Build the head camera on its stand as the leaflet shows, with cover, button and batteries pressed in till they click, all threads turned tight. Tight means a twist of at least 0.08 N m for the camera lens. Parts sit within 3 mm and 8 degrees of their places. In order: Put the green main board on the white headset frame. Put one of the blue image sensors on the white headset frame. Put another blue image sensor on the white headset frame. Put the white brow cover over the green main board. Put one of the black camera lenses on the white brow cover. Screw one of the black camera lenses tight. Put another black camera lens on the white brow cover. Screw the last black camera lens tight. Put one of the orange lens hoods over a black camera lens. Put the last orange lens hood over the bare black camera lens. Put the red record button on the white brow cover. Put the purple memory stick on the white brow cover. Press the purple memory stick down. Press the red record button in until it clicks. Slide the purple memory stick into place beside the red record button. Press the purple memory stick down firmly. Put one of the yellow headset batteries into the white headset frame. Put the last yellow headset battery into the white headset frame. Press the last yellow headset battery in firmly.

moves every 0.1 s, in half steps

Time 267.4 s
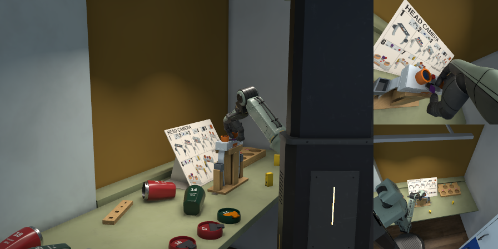C509 R556579656520595524455488588014t522531629i524576630m508553584r487549575e602573557

Rt500503500m499500506r500499505
R501500498t500503500r500499503
Rt500503500m500500502r500500502
R501498496m500500501r500500501
R502496499m500500501
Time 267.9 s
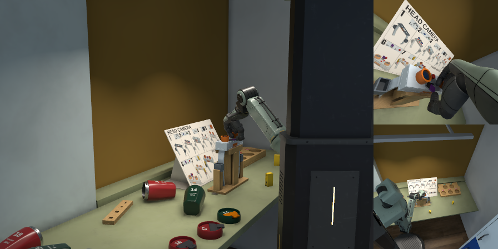C509 R556579656520595524455487588011t522535629i523578630m508552589r487548579e602573557

R502492499
R500488500
R501480498
R501474496
R502470494
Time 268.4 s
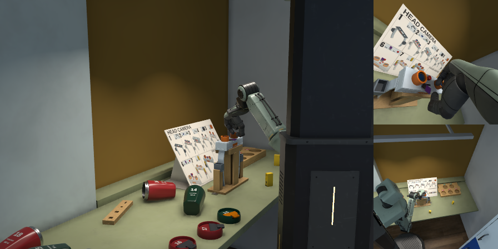C509 R556574655520595524455487588011t522535629i523578630m508552589r487548579e601573559

R504472495
R503482497
hold
hold
hold
R500474500497498503500
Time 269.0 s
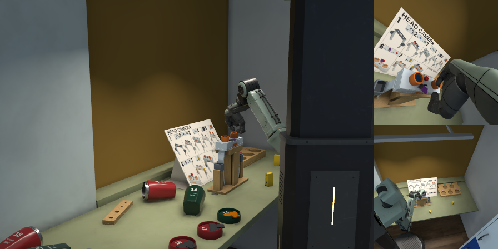C509 R557571655520595524455488588011t522535629i523578630m508552589r487548579e599573560

R502454501496498507500
R502466501
R500490500499500502500
R500498500
hold
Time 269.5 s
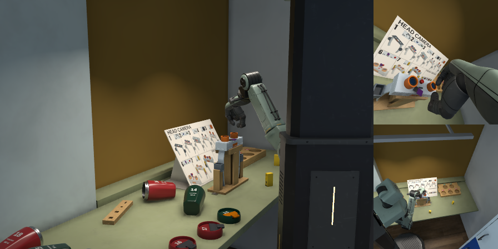C509 R557564655517596523454487588011t522535629i523578630m508552589r487548579e597573565

hold
Rt500496505i498505507
Rt500484516i496519517
Rt500470519i497536517
Rt501463513i499535509
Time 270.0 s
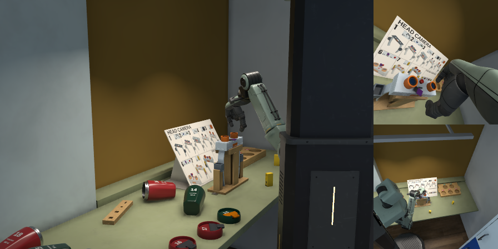C509 R557564655517596523454487588051t522511648i519609650m508552589r487548579e597573565

Rt499471503i500524500
Rt497485498i500510498
Rt497493498
hold
hold
hold
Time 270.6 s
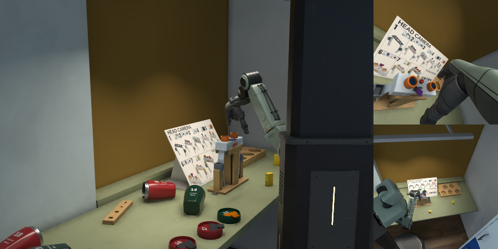C509 R557564655517596523454487588081t519487647i519623649m508552589r487548579e597573565

R502476501493496519500t500504501i500499500
R505452504485492537500t500509501i500495501
R505446504481488545500t500512501i500493500
R501454502481488545500t500511500i500494499
R499484502481488545500t500510500i500494499
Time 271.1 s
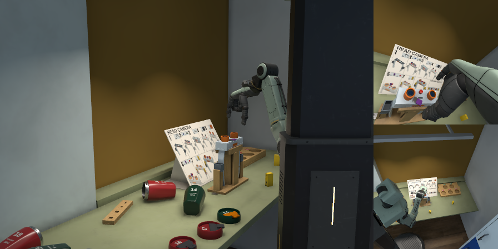C509 R556554654485598511452483586063t520500649i520612650m508552589r487548579e598571574

R500524500481486545500t500510500i500493499
R502550501479486546500t500511500i500491500
R506556502479486546500t500511500i500490500
R505554504483488539500t500511500i500490500
R503552503488492528500t500510500i500490500
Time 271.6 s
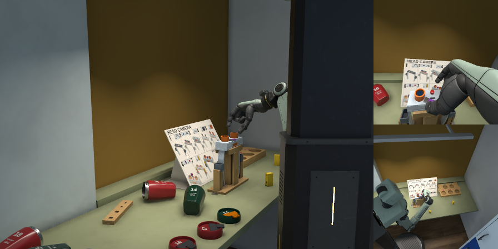C509 R555566654445583488448478583037t520518649i520597650m508552589r487548579e604573566

R501538502493496517500t500509500i500490500
Rt500509500i500489500
R501502498t500509500i500489500
Rt500498500i500499500
Rt500503499i500495499m500500498r500500499
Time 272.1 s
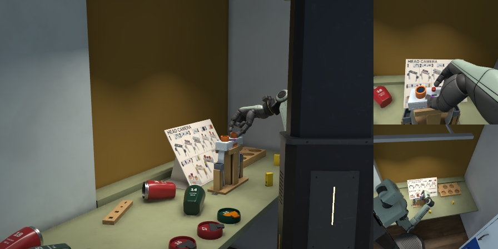C509 R555569654442580486448477582022t519527649i520585650m508552589r487548579e605573564

Rt500501500i500498500m500500501r500500501
Rt500504500i500496500m500500501r500500501
Rt500503500i500497500
Rt500501500i500498500
R500502500
R500510500498502499500t500499500
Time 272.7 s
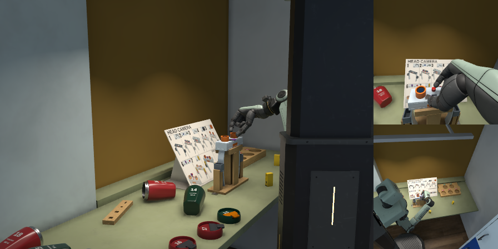C509 R555569654442580486448477582016t520531648i520580650m508552590r487548580e605573564

R498520499498504499500t500503499i500496499m500500499r500500499
R499524498t500501500i500499500m500501500
R501522498
R502520501t500503500i500497500m500500499r500500499
R499516502t500500501i500500501m500500501r500500501
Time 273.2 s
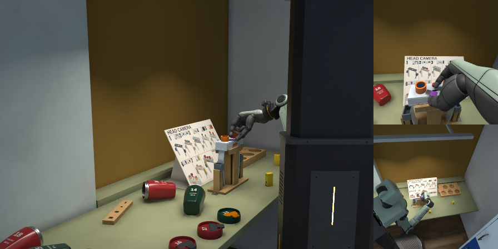C509 R555575654442580486450478583014t520533648i520579650m508553589r487548579e604573560

R500512500t500501500i500499500m500500501r500500501
R500508500i500501500m500500501
R500504500
hold
Ri500498500
Rt499504500i500495500
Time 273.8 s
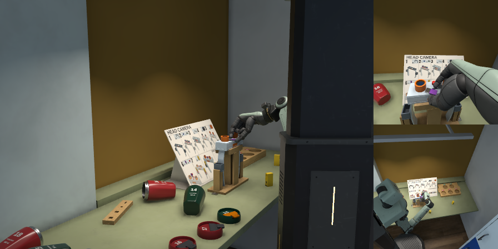C509 R555577654441580486450477583013t520534648i521579650m508552590r487548580e604573560

Rt500504500i500495500
Rt500504500i500494499
Rt500503500i501492499
Rt500503500
Rt500503500i501492499
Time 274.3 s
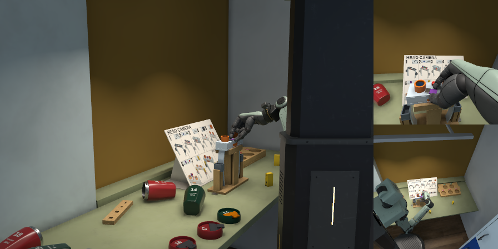C509 R555577654441580487450477583006t520539648i521576651m508552590r487548580e604573560

Rt500503500i501491499
Rt500503500i501491499
Rt500503500i501490499
Rt500501500i501492498
Rt500504498i501488496m500500498r500500498
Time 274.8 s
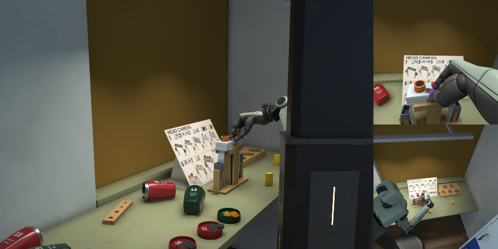C509 R555576654441580487450477584002t520542649i521574652m508552590r487548580e604573560

Rt500508497i502484495m500499496r500500496
Rt500509497i502484495
Rt500504499i501491497m500500496r500500496
Rt501505499i501492497m500500496r500500497
Ri501492497m500500496r500500497
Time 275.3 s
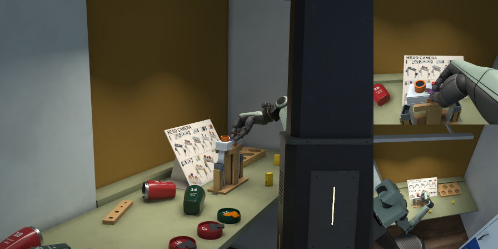C509 R555576654441580487450477583000t519543648i522567650m508552584r487548574e604573560

Rt501507498i501491497m500500496r500501497
Rt501508497m500500496r500501497
Rt501506498i501493498
R501504496t500502499i500497499m500500501r500499500
R502502494t500499501i500501500m500500503r500499502
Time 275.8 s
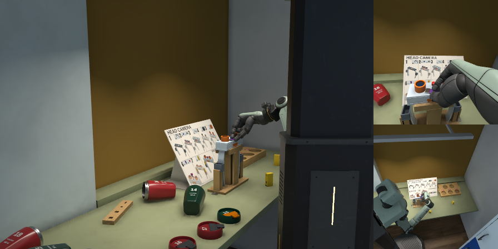C509 R555576654441580487450477583000t519543648i522567650m508552579r487549571e604573560

R502498494
R501496496m500500501
R501494498t500499500
R501492498t500497500i499502500
R499490502t500493500i499507500m500500503r500500503
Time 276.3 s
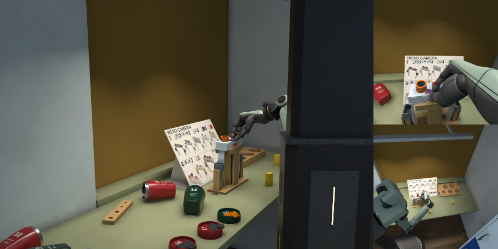C509 R555575653442580486450478584000t519541648i522568650m508552582r487548573e604573560

R499488504i499509500r500500505
Rm500500503r500500505
Rt501498500m500500503r500500504
hold
Rm500500503
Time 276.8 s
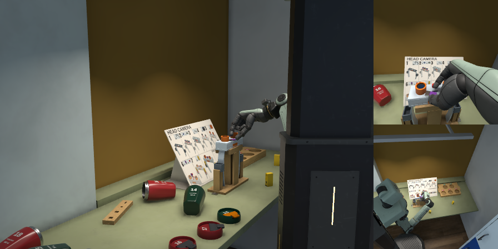C509 R555573653442580486450478584010t520535648i521577650m508552587r487548579e604573561

hold
R495504503505490497500m500501502
R490510506510482493500
R492514506508486494500
R497514503
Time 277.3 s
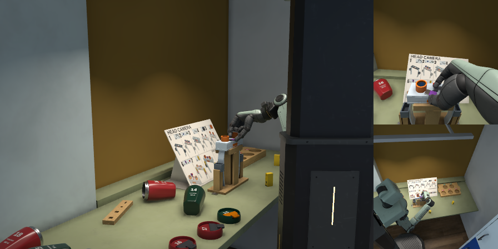C509 R554576654446583485441476577011t520535649i521577650m508553589r487548579e604573564

R501510498
R501508496
R501506498
R501506496
R501508496
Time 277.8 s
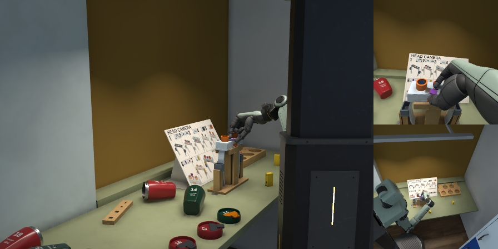C509 R554577654446583486442475577011t520535649i521578650m508553590r487548580e604573563

R501508498
R501508498499500498500
Ri499499500r500500501
hold
hold
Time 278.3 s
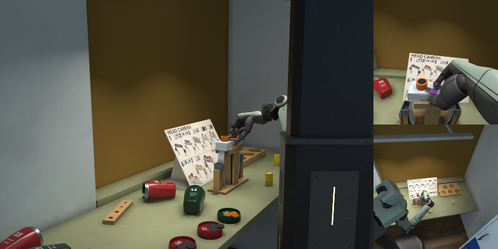C509 R554577654446583486442475577012t520535649i521579650m508553590r487548580e604573562

Ri499498500
R500506500498500499500r500500499
R500502500500498500500
R500500500505496504500i500498500
R500502500512498510500i500498500
R502504499515500514500
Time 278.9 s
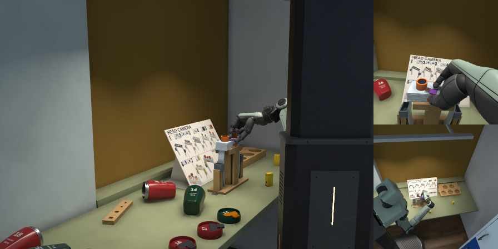C509 R554577654442581490442467574011t520535649i521577650m508553590r487548579e604573561

R503504497515500514500i500501500
R504506495511498511500
R503506497
R501506498501500502500
R500504500
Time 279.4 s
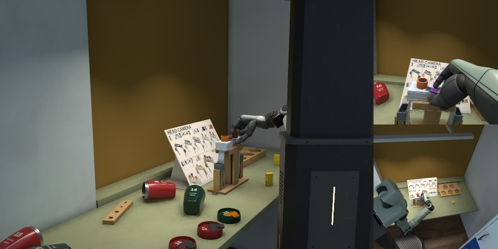C509 R555578653436577495444458571011t520535649i521578650m508553590r487548579e604573556

R500506500
hold
hold
Rt500503500i500496500
Rt500504500i500494500
Rt500504500
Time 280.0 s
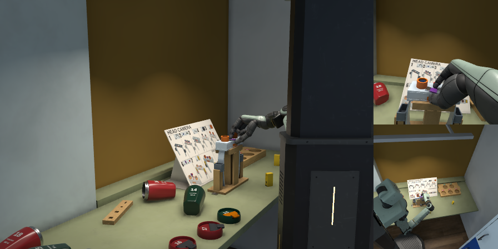C509 R555578653436576496444457571008t520538649i521577651m508553590r487548579e604573556

Rt500504500i501492499
Rt500504500i501491499
Rt500504500i501490499
Rt499500500i501494499
Rt500503499i501490497m500500499r500500499
